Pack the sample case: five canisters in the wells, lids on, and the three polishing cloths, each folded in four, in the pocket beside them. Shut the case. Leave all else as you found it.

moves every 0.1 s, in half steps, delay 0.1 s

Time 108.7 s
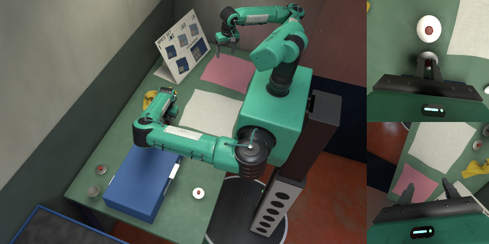C551 R552736552500600500405500468073e638701584 L478809498500600500593500464016e465719414

L500504497
hold
hold
hold
L502498499500500500522
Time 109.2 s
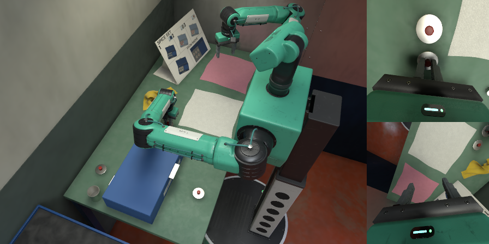C551 R552736552500600500405500468073e638701584 L477811498500600500593500464016e466720414

hold
hold
hold
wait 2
L502488496
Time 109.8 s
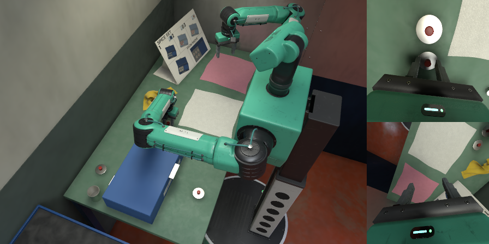C551 R552736552500600500405500468073e638701584 L478811499500600500593500464038e466720414

L500476497
L496460498
L492450499
L474454506
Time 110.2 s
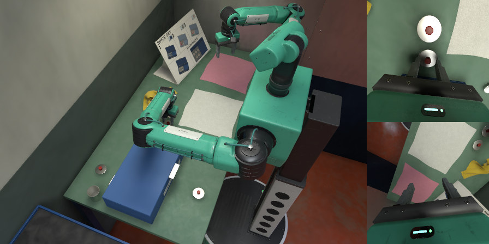C551 R552736552500600500405500468073e638701584 L477808499500600500593500464038e465717413

L453468515
L432482521
L419490524
L416494524
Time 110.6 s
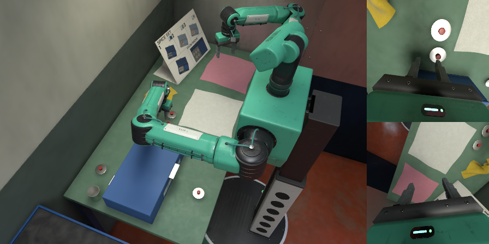C551 R552736551500600500405500468073e638701584 L470800501500600500593500463038e465714414

L415494522
L415494522
L417494518
L423496497
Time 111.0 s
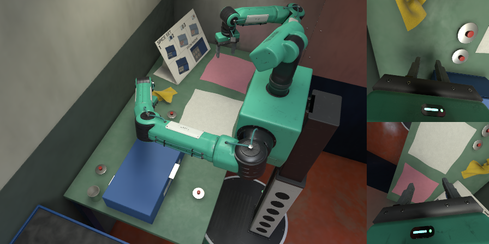C551 R552736552500600500405500468073e638701584 L448799507501600500593499464038e468717420

L432496473
L440498441
L449500415
L451500401
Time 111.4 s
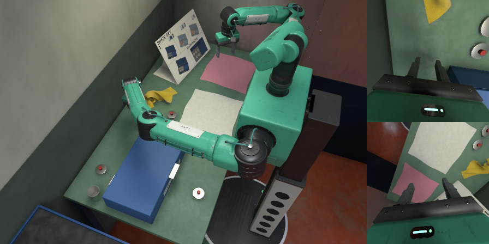C551 R552736552500600500405500468073e637701584 L433798503500600500593499463038e468718420

L454498398
L454498398
L455500400
L455500400
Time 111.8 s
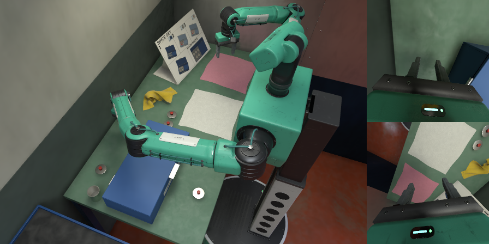C551 R552736551500600500405500468073e638701584 L422799481500600500593500463038e460716400

L454500398e486492434
L455500400
L455500400
L454500398
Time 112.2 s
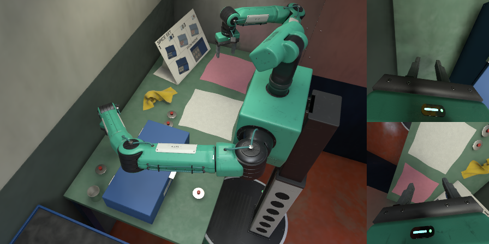C551 R552736551500600500405500468073e638701584 L412799460500600500593500463038e457714383

L455500403
L455500403
L460500412
L470500431
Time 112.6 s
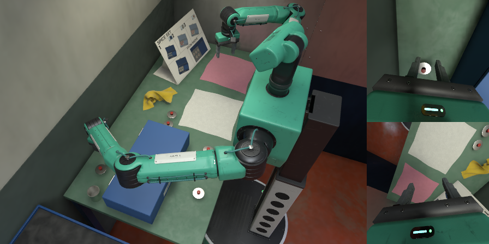C551 R552736551500600500405500468073e638701584 L402799439500600500593500463038e457714369

L482500455
L492498478
hold
hold
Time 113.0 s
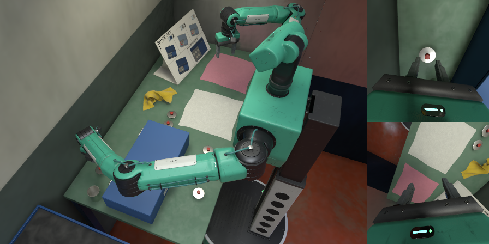C551 R552736551500600500405500468073e638701584 L397800428500600500593500464038e457714363

hold
hold
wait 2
L503500500
hold
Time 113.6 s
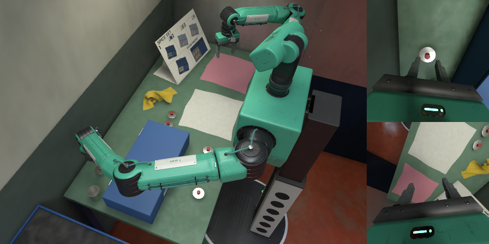C551 R552736551500600500405500468073e638701584 L397800428500600500593500463038e457714363

hold
hold
L502504496
L501514494
L499524496
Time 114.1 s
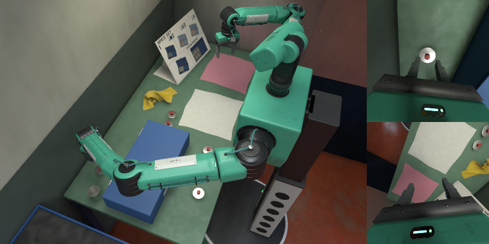C551 R552736551500600500405500468073e638701584 L397800428500600500593500463038e457715364

L499532496
L499534496
L501534494
L501526494
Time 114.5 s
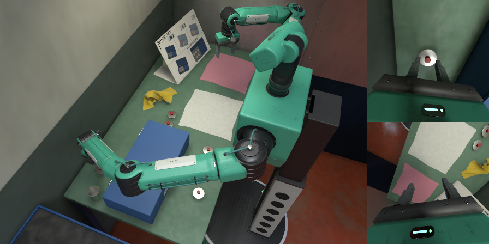C551 R552736551500600500405500468073e638701584 L397807428500600500593500463038e458719365

L502518496
L500508497
hold
hold
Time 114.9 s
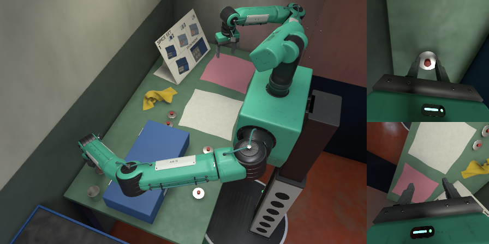C551 R552736551500600500405500468073e638701584 L396812427500600500593500464038e458721367

hold
L502498499500500500493
hold
L503498497500500500493
hold
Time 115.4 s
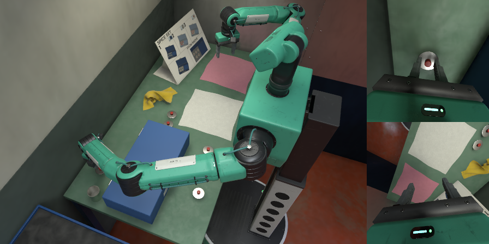C551 R552736551500600500405500468073e638701584 L396812427500600500593500463031e458721367

L500498497500500500493
hold
L502498499500500500493
hold
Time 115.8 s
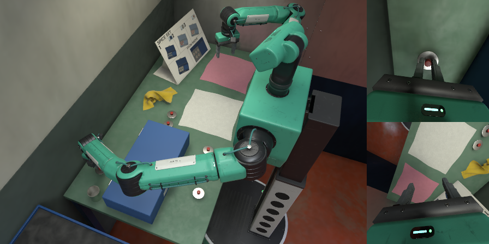C551 R552736551500600500405500468073e638701584 L396812427500600500593500463019e458721367

hold
hold
L502498499500500500494
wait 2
L502498496
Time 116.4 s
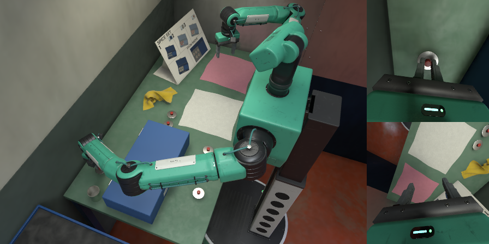C551 R552736551500600500405500468073e638701584 L396812427500600499593500464016e458721367

hold
L502492496
L502484499
L503472503
L508462509
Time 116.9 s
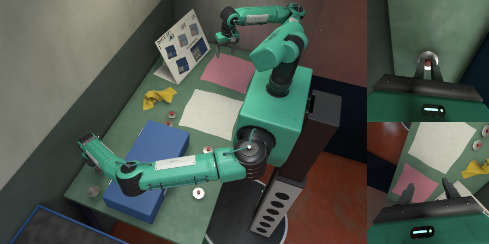C551 R552736551500600500405500468073e638701584 L396810427500600499593500464016e458720366

L514462524
L524472545
L533484563e497492538
L536494574e499494550
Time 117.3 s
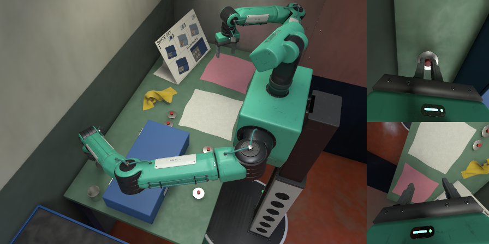C551 R552736551500600500405500468073e638701584 L398804431500600500593500464016e457717367

L537496578
L540496578
L540498578
L539498577503500500500
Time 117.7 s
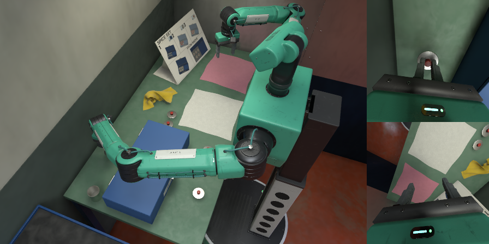C551 R552736552500600500405500468073e638701584 L407803450500600499593500463016e457716378

L540498578
L539496577
L539496577
L540496578
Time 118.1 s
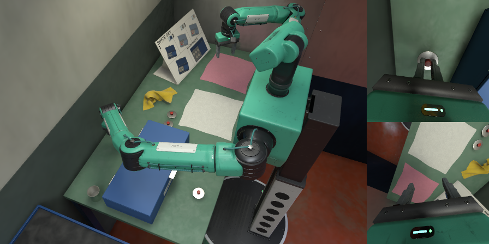C551 R552736552500600500405500468073e638701584 L414803465500600500593500464016e458717390

L539498577
L539498577
L539498577
L540496578
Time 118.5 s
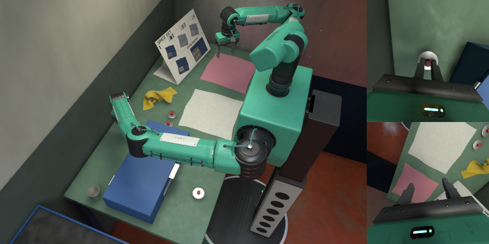C551 R552736552500600500405500468073e638701584 L422802483500600500593500463016e462719405

L540496575
L541496573
L550496562
L561496544
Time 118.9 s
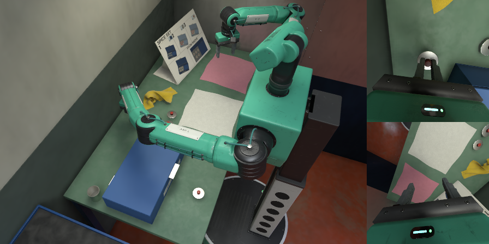C551 R552736552500600500405500468073e638701584 L432802502501600500593499464016e469721421

L570498520
L581498502
L584502489e486486483
L579508480
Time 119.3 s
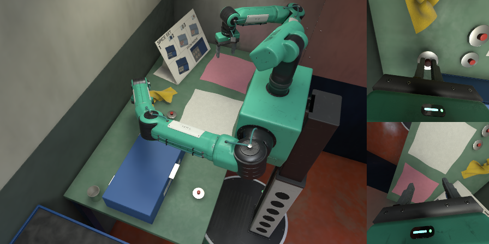C551 R552736552500600500405500468073e638701584 L447802509500600500593500463016e470720422

L562514478
L542520482
L521524488
L511526494
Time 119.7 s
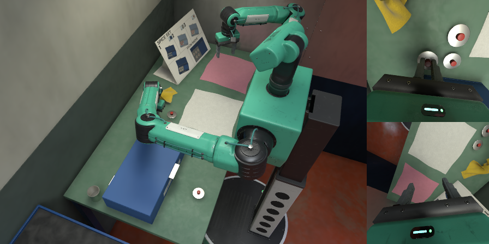C551 R552736552500600500405500468073e638701584 L460806505500600500593500463016e467718418

L505524496
L502516499
L500508497
hold
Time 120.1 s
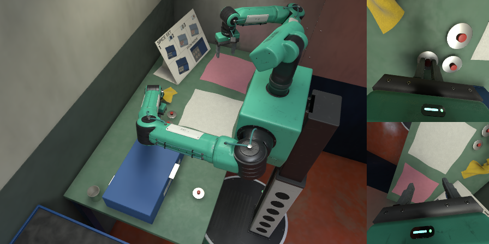C551 R552736552500600500405500468073e638701584 L462811505500600500593500463016e468722419

hold
hold
L500498497500500500522
hold
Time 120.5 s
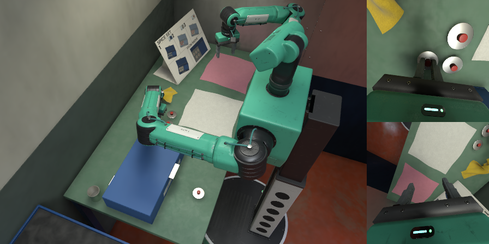C551 R552736552500600500405500468073e638701584 L462811505500600500593500463016e468722418

hold
hold
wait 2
L502488499
L502476499
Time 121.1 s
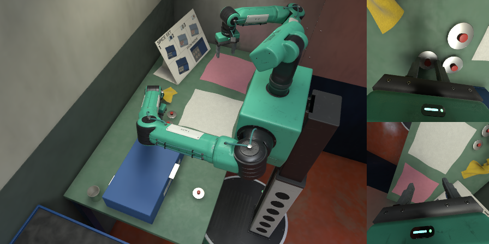C551 R552736552500600500405500468073e638701584 L461812505500600500593500463038e468722419

L497458497
L490448498
L473448499
L453456499
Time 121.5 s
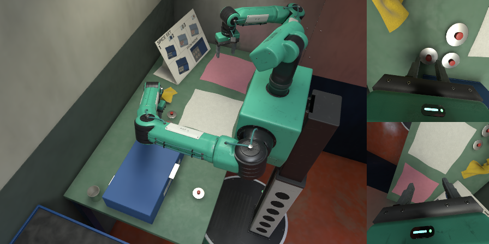C551 R552736552500600500405500468073e638701584 L461805505500600500593500464038e467717417

L432464498
L421472497500500500540
L421476484500500500540
L430478467500500500540
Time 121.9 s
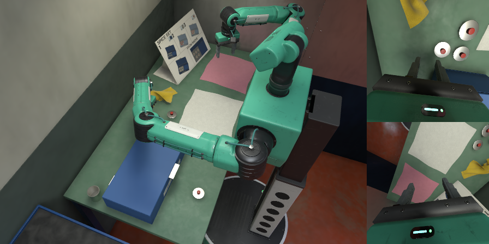C551 R552736552500600500405500468073e638701584 L447796505501600500593500463038e467715418

L442480441500500503540
L452484415501500502540
L459488402500500500523
L462488395
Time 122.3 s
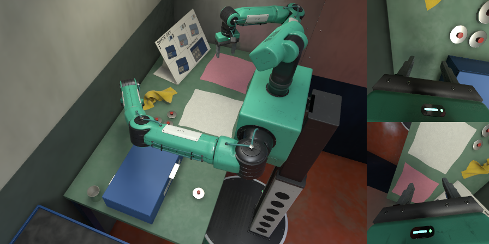C551 R552736552500600500405500468073e638701584 L434792496500600500593500463068e462712408

L463488396
L464488398
L466488397
L466488397
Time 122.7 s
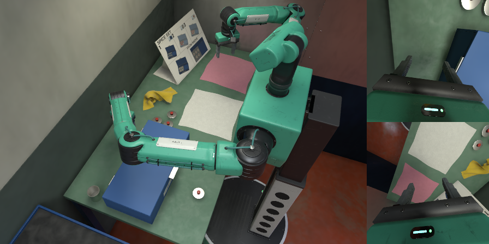C551 R552736552500600500405500468073e638701584 L424790471500600500593500463080e457709388

L463488396e497486423
L462488395e501486422
L464490398e504492428
L464490398e508492430
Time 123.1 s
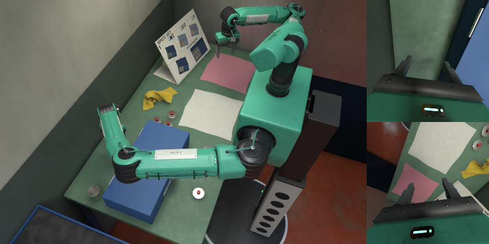C551 R552736551500600500405500468073e638701584 L416787449500600500593500463080e456706369

L465492402
L466496404
L472504407
L471504410
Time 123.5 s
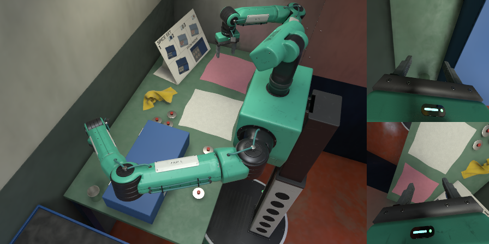C551 R552736551500600500405500468073e638700584 L408787428500600500593500463080e458705354

L471508413
L472508415
L475508418
L476506422
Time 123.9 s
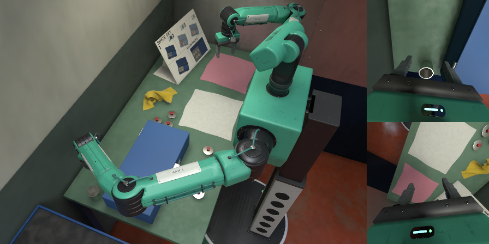C551 R552736551500600500405500468073e638700584 L402788409500600500593500463080e461706342

L484504441
L490502462
L496500483
hold
